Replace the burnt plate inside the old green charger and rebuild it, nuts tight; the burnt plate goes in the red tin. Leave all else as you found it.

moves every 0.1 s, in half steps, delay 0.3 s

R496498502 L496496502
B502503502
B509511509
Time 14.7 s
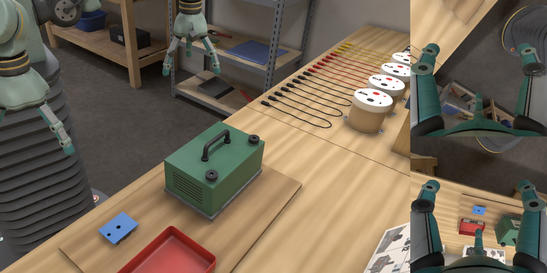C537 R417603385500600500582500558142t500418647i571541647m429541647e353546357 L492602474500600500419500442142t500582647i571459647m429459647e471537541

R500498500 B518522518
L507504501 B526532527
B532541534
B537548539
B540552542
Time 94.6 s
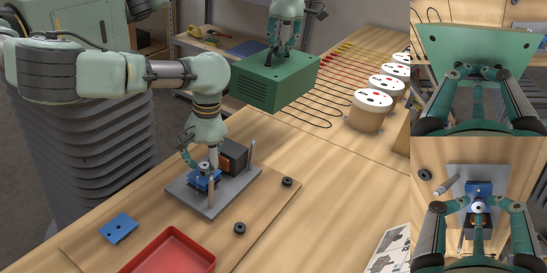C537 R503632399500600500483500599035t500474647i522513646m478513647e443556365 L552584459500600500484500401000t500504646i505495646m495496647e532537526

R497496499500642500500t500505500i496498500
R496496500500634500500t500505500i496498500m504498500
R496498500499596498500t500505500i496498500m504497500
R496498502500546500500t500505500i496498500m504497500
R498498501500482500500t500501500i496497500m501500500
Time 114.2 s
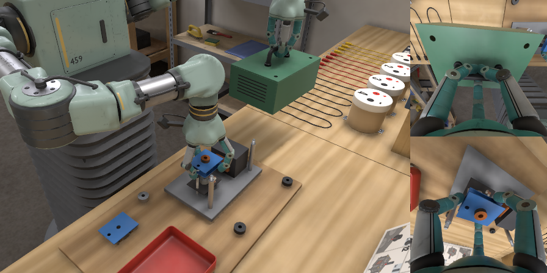C537 R503631398503600504563495577062t500462647i534519646m466520647e439571361 L552584459500600500484500401000t500504646i505495646m495496647e532537526

R432500484
R427502482
R427502482
R427502482i494499499
R428502484
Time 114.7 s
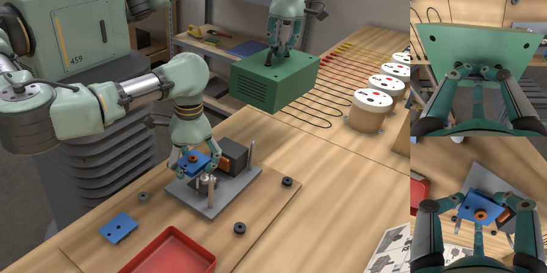C537 R492630396504600504563495577062t500462647i534519646m466520647e431570354 L552584459500600500484500401000t500504646i505495646m495496647e532537526

R430502483
R440504485m506499499
R452504487
R470502491i495499500
R482500496
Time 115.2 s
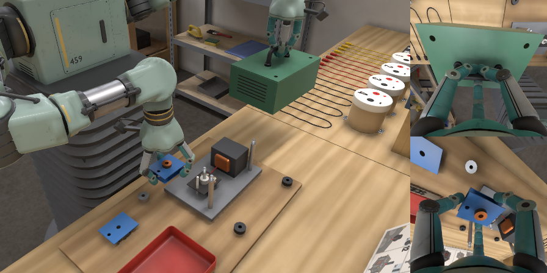C537 R478631392504600504563495577062t500462647i534520646m466520647e419572347 L552584459500600500484500401000t500504646i505495646m495496647e532537526

Ri495499499
Ri494498499
hold
Ri495499499m505498499
hold
hold
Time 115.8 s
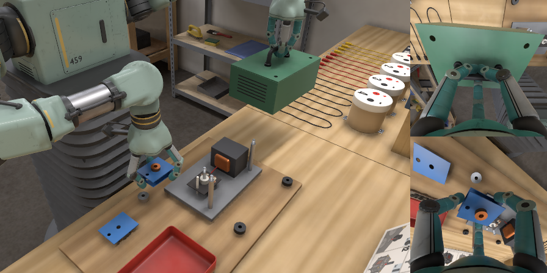C537 R474632391503600504563495577062t500462647i534520647m466520647e416572346 L552584459500600500484500401000t500504646i505495646m495496647e532537526

R482508501
R466520500501500497500
R453530500503500496500
R454534500t500501500
R462538500
R470544500502500499500
R482548501
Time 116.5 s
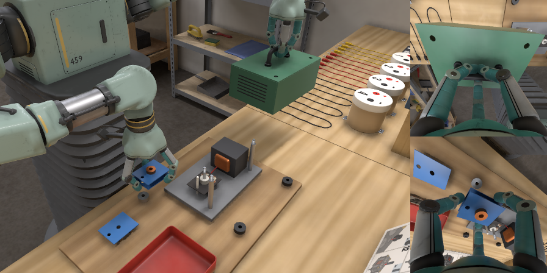C537 R469636391505600505563493577062t500462647i534520647m466520647e411576344 L552584459500600500484500401000t500504646i505495646m495496647e532537526

R489548501
R496540500
R497532499
R497520499
R498512501i496499499m504499499
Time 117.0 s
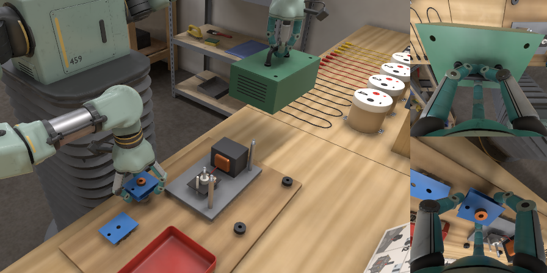C537 R465646391505600506563492577062t500462647i534520647m466520647e407583343 L552584459500600500484500401000t500504646i505495646m495496647e532537526

R498504501t500501500i499500500m501500500
Rt500499500i501500500m499500500
Rt500497500i502501500m498501500
Rt500496500i503502500m497502500
Rt500495500i504503500m496502500
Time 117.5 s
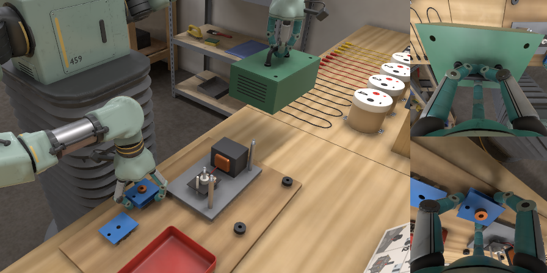C537 R465650391505600506563492577063t500462647i535520647m465520647e407585344 L552584459500600500484500401000t500504646i505495646m495496647e532537526

Rt500492500i505503500m494503500
Rm496503500
Rt500496500
hold
hold
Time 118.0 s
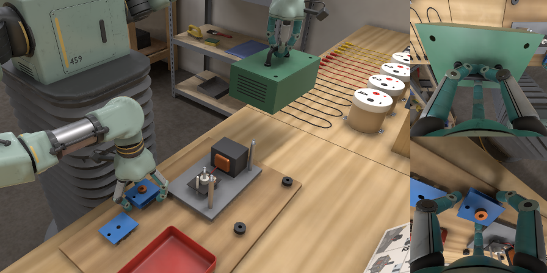C537 R465650391505600506563492577076t500454647i540523647m460523647e407585344 L552584459500600500484500401000t500504646i505495646m495496647e532537526

hold
hold
hold
R496474502e503480496
R496452502t500504500i497498500m504498500
R496432502t500512500i490494500m510494500
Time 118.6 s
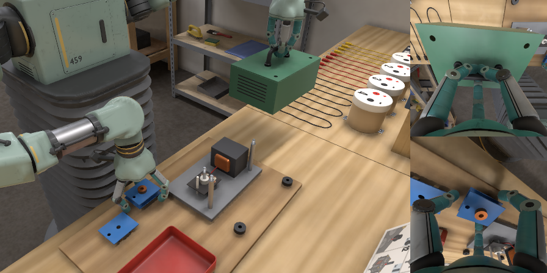C537 R465650391505600506563492577079t500452647i541524647m459524647e407585344 L552584459500600500484500401000t500504646i505495646m495496647e532537526

R498428501498502501500t500512500i490494500m510494500
R500430500496514505500t500512500i489494500m511493500
R508432502491526509500t500513500i489493500m511493500
R536440508491536509500t500512500i489493500m511493500
R568448513493538508500t500504499i495497498m505497498
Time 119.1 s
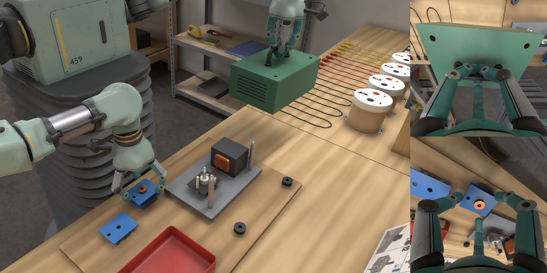C537 R465639391505600505563493577059t500463647i533519647m467519647e408577343 L552584459500600500484500401000t500504646i505495646m495496647e532537526

R596458519497538504500t500503500i497498500m503498500
R611464520499536503500t500503499i497498499m504498499
R614472523500534500500t500505499i495497499m505497499
R610478523500534500500t500501500i499499500m502499500
R606488525499534498500m499501501
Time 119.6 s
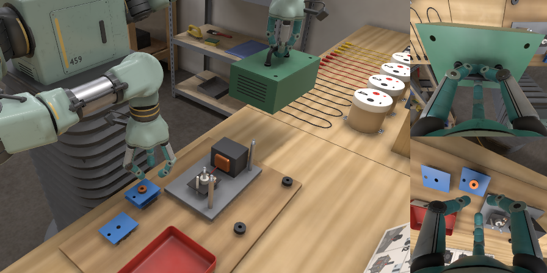C537 R477628393500600500581500559035t500475647i522513646m478513646e424570350 L552584459500600500484500401000t500504646i505495646m495496647e532537526

R596496523499532498500i501501501m498501501
R566510517499522498500
R532520508499512498500
R505520502
R497512499
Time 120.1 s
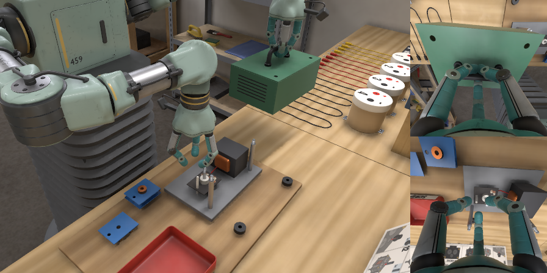C537 R501625398499600500593501537030t500477646i520512646m480512647e441569363 L552584459500600500484500401000t500504646i505495646m495496647e532537526

R495504498
hold
hold
hold
hold
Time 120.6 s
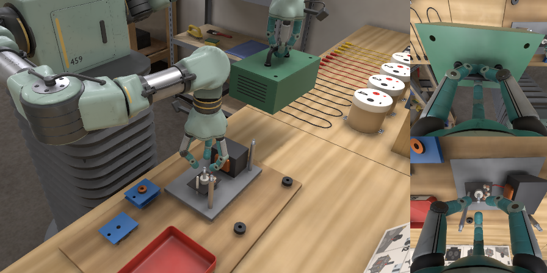C537 R503629399500600500594501534031t500477646i520512647m480512647e442571363 L552584459500600500484500401000t500504646i505495646m495496647e532537526

hold
R496520502
R496540502
R496560502
R497560499
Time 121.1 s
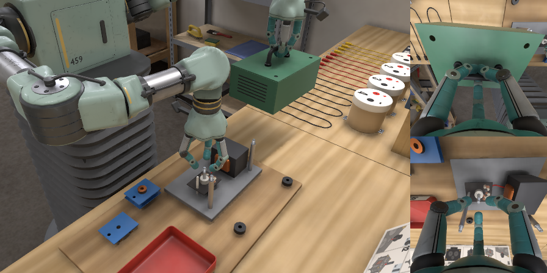C537 R503629399500600500594500534031t500477646i520512647m480512647e442571363 L552584459500600500484500401000t500504646i505495646m495496647e532537526

R497550499
R497534499
hold
hold
R496500500
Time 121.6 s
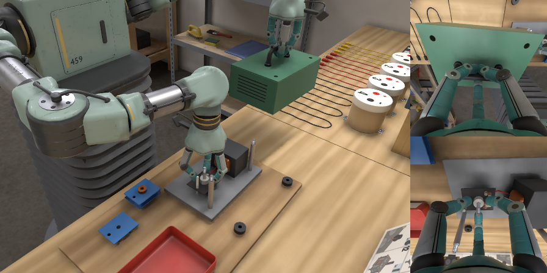C537 R503641399499600500594501534031t500477646i520512647m480512647e442579364 L552584459500600500484500401000t500504646i505495646m495496647e532537526

Rt500508500i493496500m508496500
R496500500502500499500t500501499i498499499m502499499
Rt500505498i493496497m507496497
Rt500506498i491495496m509495496
Rt500507498
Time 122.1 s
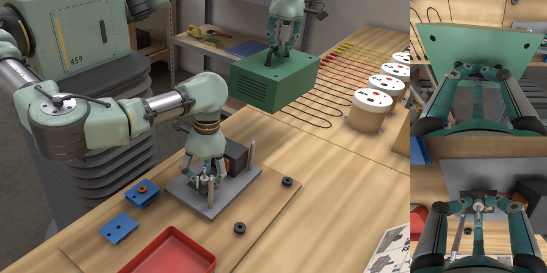C537 R503642399500600500594500534022t500481646i517510647m483509647e442580364 L552584459500600500484500401000t500504646i505495646m495496647e532537526

hold
R497494499
R497488499
R497480499
R496472502
